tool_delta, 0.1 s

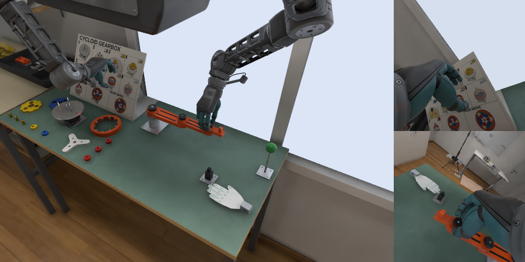R 46 624 755, -1 100 1, -56 0 -83, 29, tips 15 25 124, 24 68 125, 7 69 125, -10 40 65. L -348 536 937, 15 85 51, -24 53 -82, 52, tips 15 -14 124, 24 -81 126, 7 -80 125, -10 -40 66. Base. Camera 1555, 0 66 75, 100 0 0

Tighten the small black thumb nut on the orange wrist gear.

R501500500500501499501t500500500m500500500r500500501 L500500500500500500501t500500500i500500500m500500500r500500500 B500500500
